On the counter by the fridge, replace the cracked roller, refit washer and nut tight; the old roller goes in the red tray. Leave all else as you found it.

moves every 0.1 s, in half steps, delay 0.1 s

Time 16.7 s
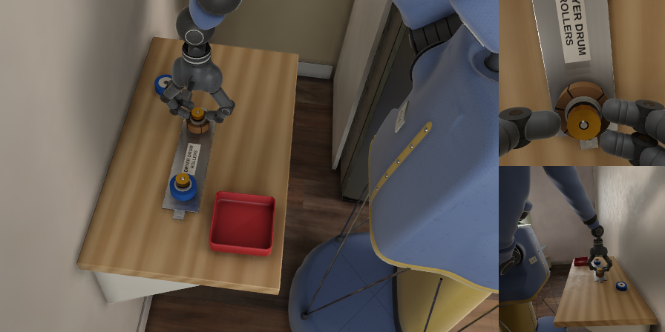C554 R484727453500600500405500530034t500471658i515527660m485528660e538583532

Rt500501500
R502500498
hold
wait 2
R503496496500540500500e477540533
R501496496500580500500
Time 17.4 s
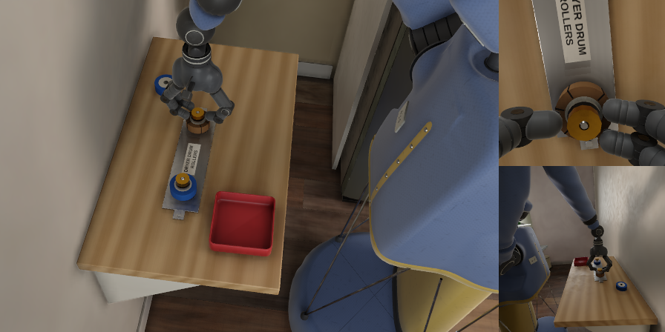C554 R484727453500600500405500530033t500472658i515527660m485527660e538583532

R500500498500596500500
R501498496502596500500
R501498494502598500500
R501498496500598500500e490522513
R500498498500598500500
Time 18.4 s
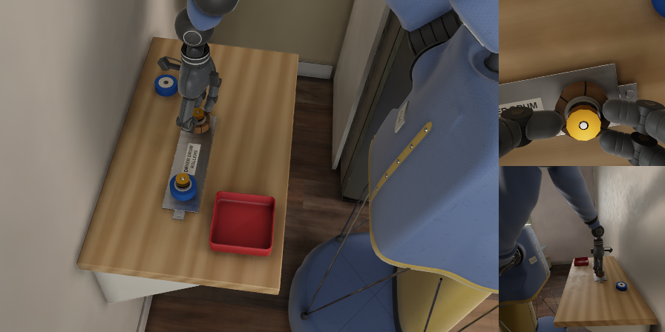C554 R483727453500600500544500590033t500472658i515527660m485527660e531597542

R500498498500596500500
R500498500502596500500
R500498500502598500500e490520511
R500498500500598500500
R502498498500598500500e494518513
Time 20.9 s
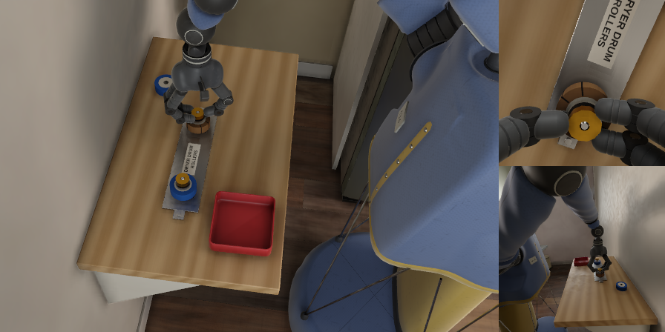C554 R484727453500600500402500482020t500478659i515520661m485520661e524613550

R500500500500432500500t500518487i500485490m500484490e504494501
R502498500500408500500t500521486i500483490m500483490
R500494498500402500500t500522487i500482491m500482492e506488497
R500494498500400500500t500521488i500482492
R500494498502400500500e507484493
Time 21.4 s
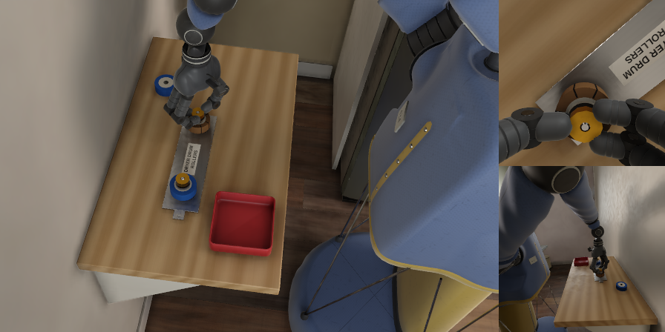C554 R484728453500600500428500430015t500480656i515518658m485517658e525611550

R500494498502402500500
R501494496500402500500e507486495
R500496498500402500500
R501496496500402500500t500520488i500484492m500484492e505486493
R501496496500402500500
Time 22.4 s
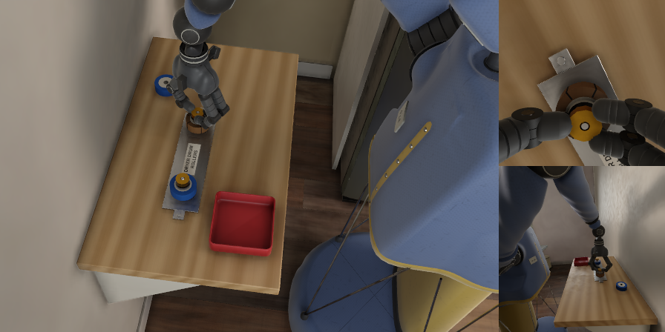C554 R483727453500600500585500447015t500480657i515518659m485517659e528603546

R503496496500400500500e507484491
R503496496500400500500
R504496497500402502500e509484491
R504496497500402502500
R504496499500402502500e509484491
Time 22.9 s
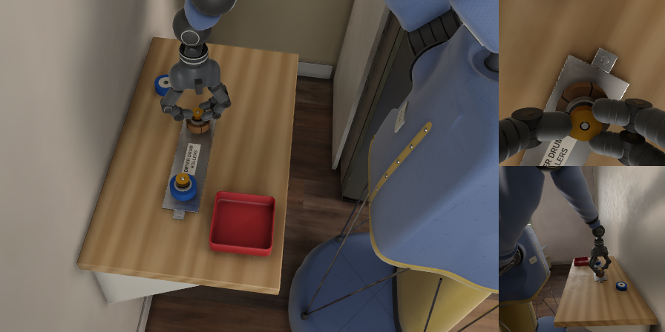C554 R483727453501600500597499526015t500480657i515518659m485517659e530598542

R504496499500400500500t500517490i500486493m500486493
R504496499500400500500e509484491
R504496499500402500500
R504496499500402500500e509486493
R504496499500402500500
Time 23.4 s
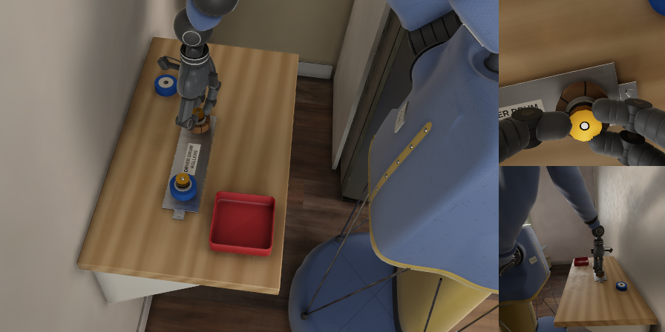C554 R483727452500600500530500595015t500480657i515518659m485517659e533593539

R504496499500402500500e511484493
R504496499498400500500
R504496501498402500500e511484491
R504496501500402500500t500515492i500488494m500488494
R502498500500402502500t500506497i500495498m500495498
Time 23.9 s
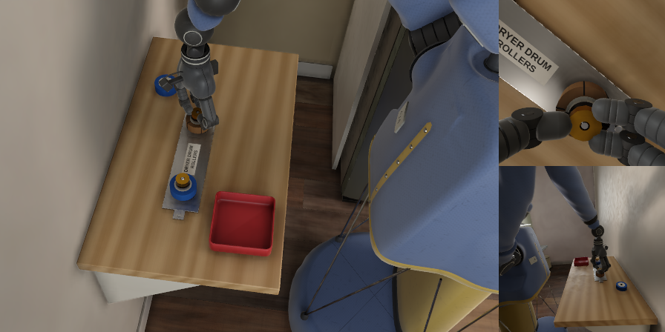C554 R484727452501600500451500587015t500480657i515518659m485517659e535589536

R502496500498402500500t500499500i500500501m500501500e511486493
R502496500500422500500t500498500i500502500m500502500
R502498498500460500500t500498500i500503500m500503500
Rt500497499i500503499m500504500
Rt500493500i500507500m500508500
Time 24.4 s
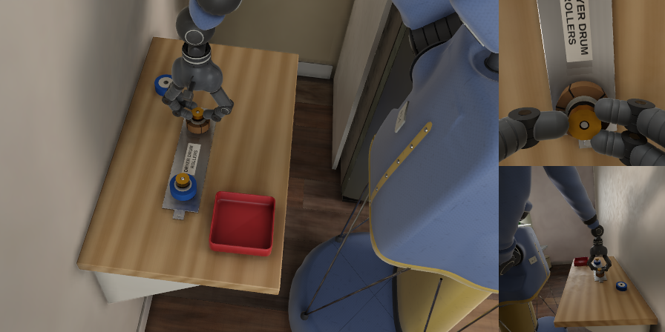C554 R484727453500600500403500525020t500477658i515521660m485519660e538585533

Ri500507500m500508500
R503498496500502500500t500497501i500504500m500505500
R503498496500530500500i500501500e480534526
R501498496500568500500e473548537
R500500500500592500500
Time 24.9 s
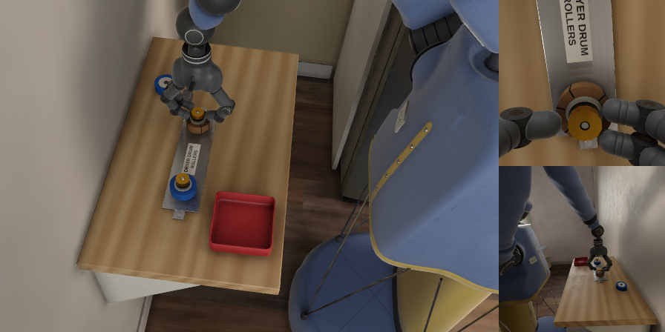C554 R484727452500600500406500533033t500471658i515527660m485527660e536587535

R500498498502598500500
R501496494502598500500
R501496494500598500500e488520511
R500498498500598500500
R500498500500598500500
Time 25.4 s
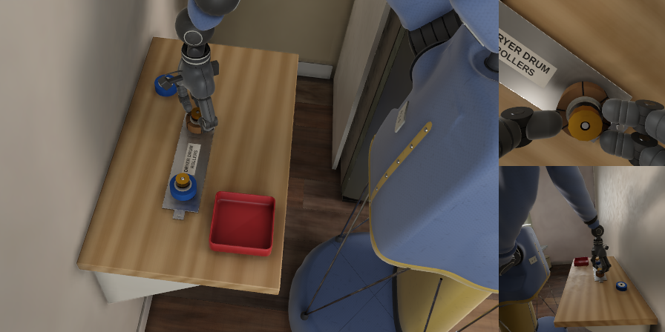C554 R484727452500600500457500590033t500472659i515527660m485527660e532594540

R500498498500598500500e490520511
R500498498502598500500
R501496496502598500500
R500498498500600500500e492520513
R500500500500600500500
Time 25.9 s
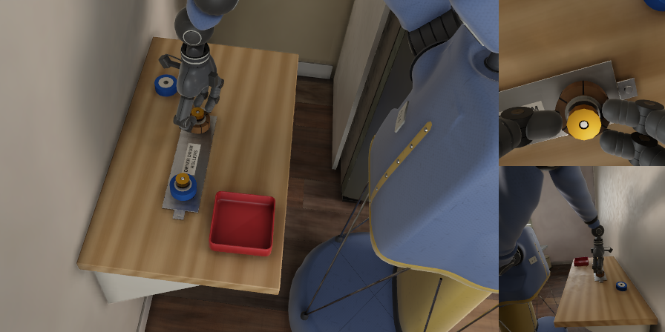C554 R483727452500600500552500586033t500472659i515527660m485527660e530599543

R500498500500598500500
R500498500500596500500e492520511
R500498500502598500500
R502498498502596500500
R502498498500594500500e495512507
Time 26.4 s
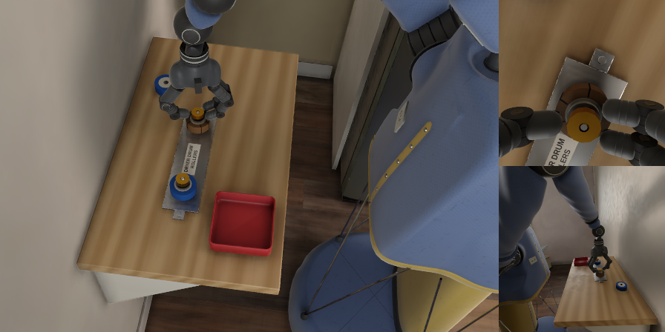C554 R483727453500600500599500512033t500472659i515527660m485527660e528603545

R502498498500592500500e504498503
R504496499500594500500
R504498499500596500500e497514510
R502498500500598500500
R502498498500598500500e493516509
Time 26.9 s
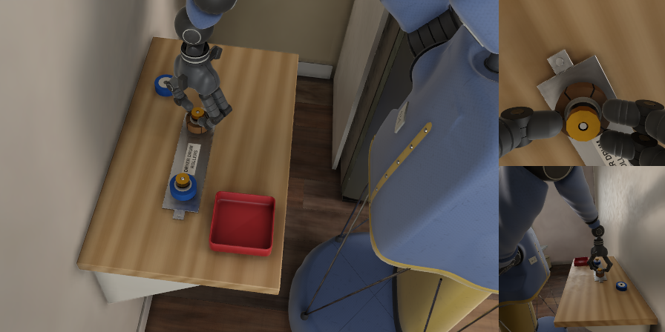C554 R483727453500600500573500431033t500472659i515527660m485527660e528605547

R502498498500598500500
R504498499500598500500
R504498499500598500500e495518509
R502498498500598500500
R503496496500598500500e493516505
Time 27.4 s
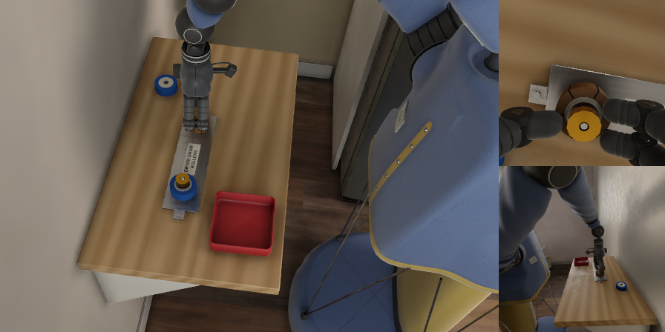C554 R484727453500600500491500400033t500472659i515527660m485527660e526609549

R503498496500598500500
R503498496500600500500e493516505
R504498499500598500500
R503496496500598500500e493516505
R503498496500582500500t500507500i500494500m500494500
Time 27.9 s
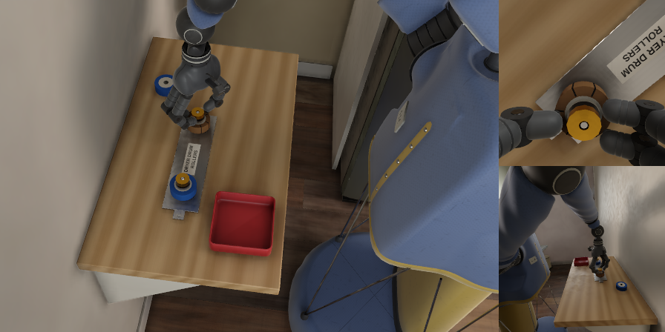C554 R484727453500600500416500446033t500472659i515527660m485527660e524613550

R503498496500546500500t500512500i500489500m500488500e502496498
R502498498500516500500t500511500i500489500m500488500e509482493
R502496498500504500500t500501498i500499499m500499499e511478491
R500498498500486500500t500509493i500493495m500495495e509482493
R500498498500448500500t500518486i500486490m500487490
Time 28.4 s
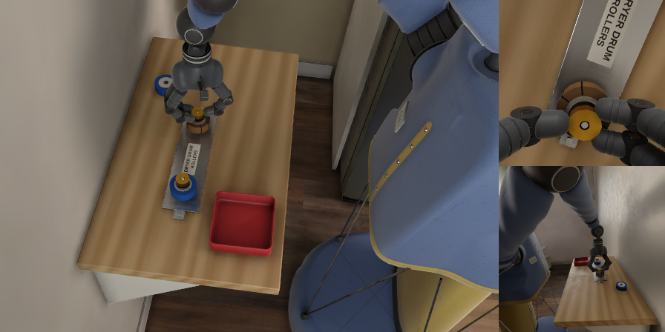C554 R484727453500600500401500483020t500478660i515521661m485520661e525611549

R500496498500416500500t500521486i500483490m500485491e506488497
R500496500500402500500t500523486i500482491m500483492
R500494498500400500500t500522488i500483493m500484493e509486495
R500492498500400500500t500521488
R500494498500400500500i500483492e507484493
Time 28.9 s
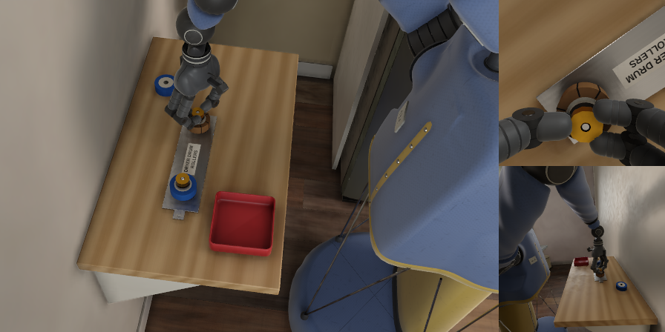C554 R484727453500600500435500424015t500481657i515518658m485518658e527607548

R501496496500402500500i500482491m500483492
R501494496500404500500e498502500
R501496496500408500500
R501496496502406500500
R501496496502402502500t500520488i500483492m500485492e505488491
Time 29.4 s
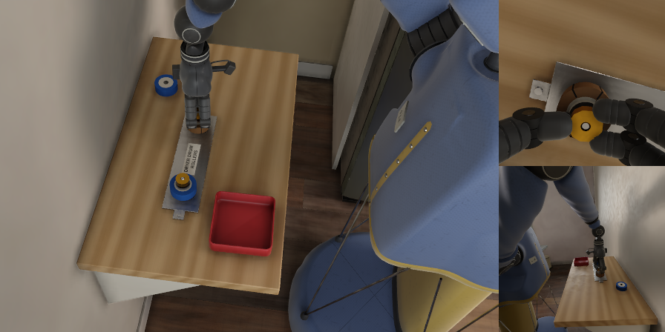C554 R483727454501600500517499402015t500481657i515518658m485518659e528605547

R503496494500402502500
R503496494500402500500e507484493
R503496496500402500500
R503496494502400500500e506482489
R504496497502400500500t500519488i500484492m500486493
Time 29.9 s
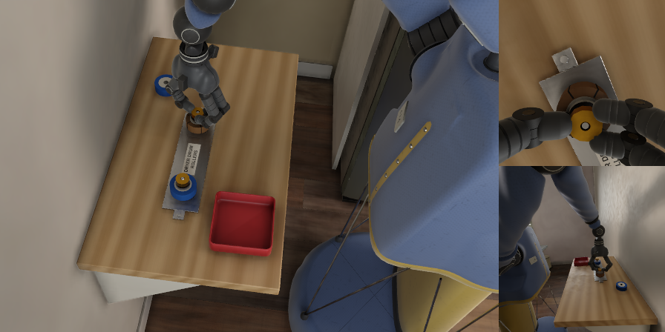C554 R483727453500600500588500452015t500481658i515518659m485518659e530601544

R504496497500402500500e509484491
R504496497500402500500i500485492
R504496497500400502500e509484493
R504496497500400502500
R506496499500402500500e509484493
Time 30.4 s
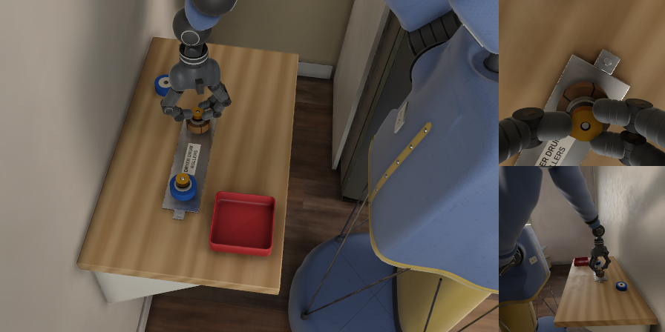C554 R483727452500600500592500540015t500481657i515518659m485518659e531596541

R506496499500402500500
R504496499500400500500e511484493
R504496499500400500500
R504496499500402500500e509484491
R504496501498402500500
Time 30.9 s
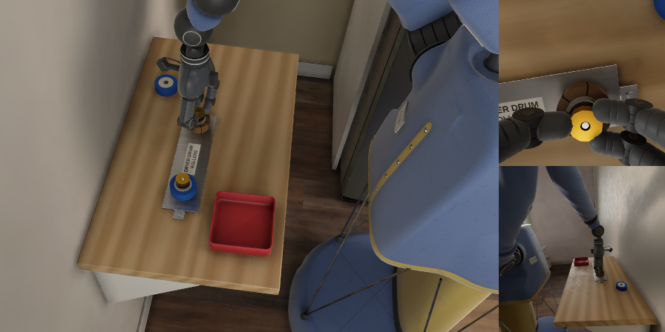C554 R483727452500600501524499597015t500481657i515518659m485518659e534591537

R504496501498402500500e511484493
R504496501500402500500
R504496501500402500500
R502496500500402500500t500513493i500489495m500491496e511486491
R502496500500400500500t500503498i500497499m500497499
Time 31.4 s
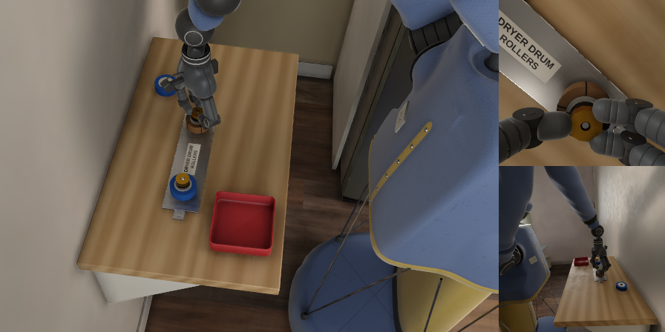C554 R484727452500600500439500579015t500481658i515518659m485518659e536586534

R502496500500404500500t500499500i500501500m500501500e512484487
R502498500500438500500t500498500i500502500m500502500
R502498500500476500500t500497500i500503500m500503500
Rt500495500i500505500m500505500
R502498498t500493500i500507500m500508500
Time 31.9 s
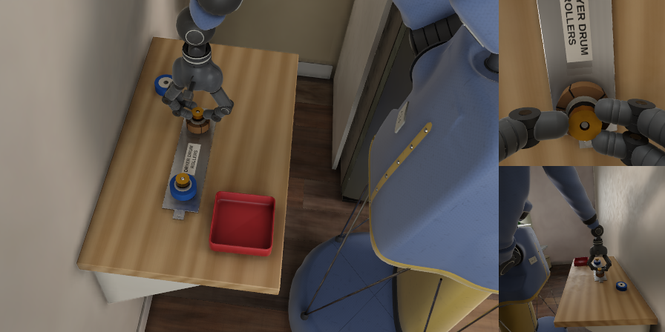C554 R484727453500600500404500526020t500477658i515521659m485520659e539583531

Ri500506500m500506500
R503498496500504500500t500498501i500503501m500503501
R503498496500536500500e479536534
R501498496500574500500
R498498498500594500500
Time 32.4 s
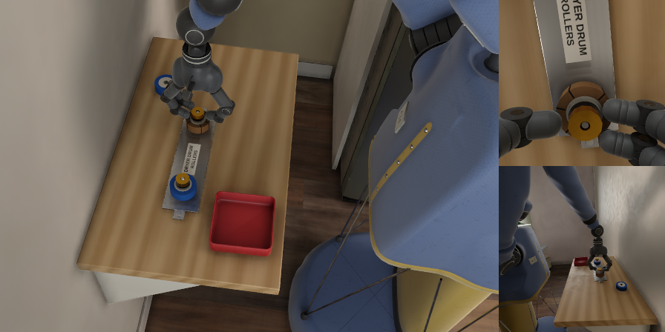C554 R484727452500600500407500536033t500471659i515527660m485527660e537585533

R499496496500598500500
R501498496500598500500
R501498496502598500500e488518513
R500498498502598500500
R501498496500596500500e490518513
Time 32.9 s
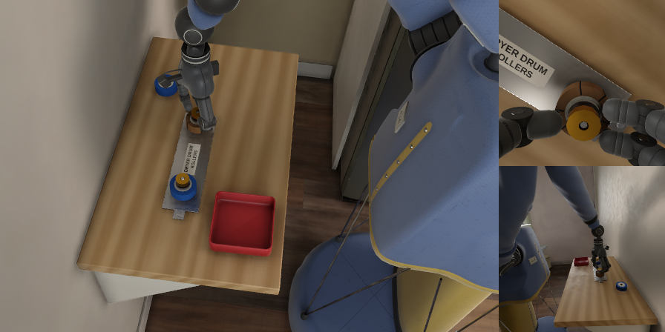C554 R484727452500600500470500595033t500472659i515527660m485527660e533593539

R500498498500598500500
R500496500500598500500
R500498498500598500500e490520513
R500498498502598500500
R500496498502598500500
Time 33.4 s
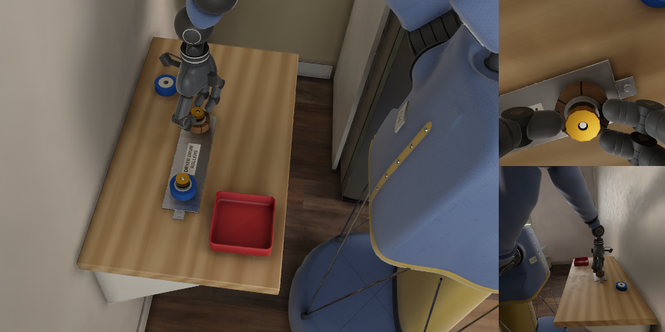C554 R483727453500600500556500583033t500472659i515527660m485527660e531597542

R500498498500598500500e492520513
R502500500500598500500
R502498500500598500500
R502498500500598500500e494518511
R500498498502596500500
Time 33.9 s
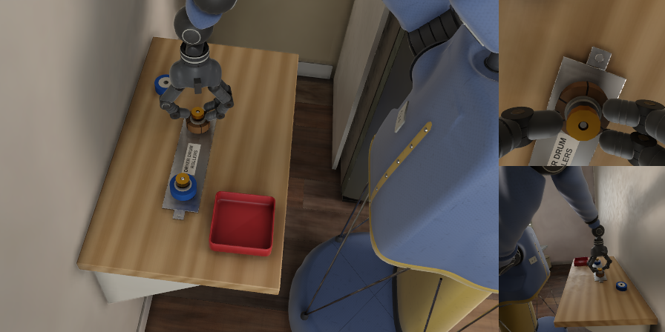C554 R483727453500600500600500507033t500472659i515527660m485527660e529602545

R503496496502596500500
R502498498500594500500e494516511
R504498501500592500500e503500504
R504496501500592500500
R504496499500594500500e497512508
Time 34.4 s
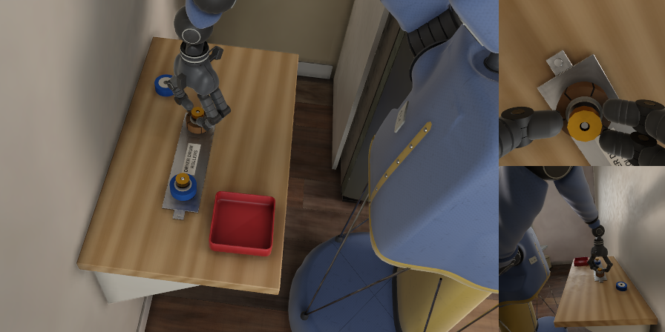C554 R483727453500600500575500434033t500472659i515527660m485527660e528604546

R502498498500598500500
R502498498500598500500e493516509
R502500498500598500500
R504498497500598500500e493518509
R504498497500598500500
